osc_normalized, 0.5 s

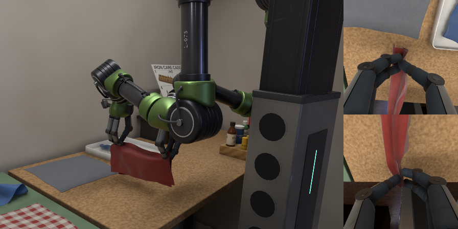R 195 135 936, -2 8 -100, 18 -98 -8, 0, tips 0 -8 143, 12 9 145, -12 10 145. L 387 170 937, 6 0 -100, 17 -99 1, 0, tips 0 4 142, 12 -7 145, -12 -7 144. Base. Camera -419 752 1226, 69 -70 -19, -71 -71 6

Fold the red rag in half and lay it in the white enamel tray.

[0.097, -0.123, 0.105, -0.007, 0.015, -0.020, 1.00, 0.000, 0.000, 0.000, 0.000, 0.000, 0.000, 0.000, 0.000, 0.000, 0.103, -0.151, 0.105, 0.023, -0.011, -0.017, 1.00, 0.000, 0.000, 0.000, 0.000, 0.000, 0.000, 0.000, 0.000, 0.000, 0.000, 0.000, 0.000]
